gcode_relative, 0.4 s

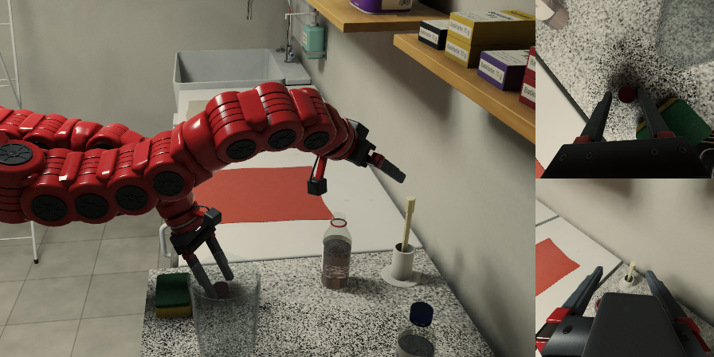R 618 -682 264, 79 -13 -60, -16 -99 0, 80. L 430 -461 20, 16 -38 -91, -98 -14 -11, 47. Camera -188 -1060 688, 70 55 -46, 61 -79 0

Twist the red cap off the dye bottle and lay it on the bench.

T1 G91 G1 X-0.3 Y-0.4 Z0.1
T2 G91 G1 X0.7 Y7.0 Z27.5
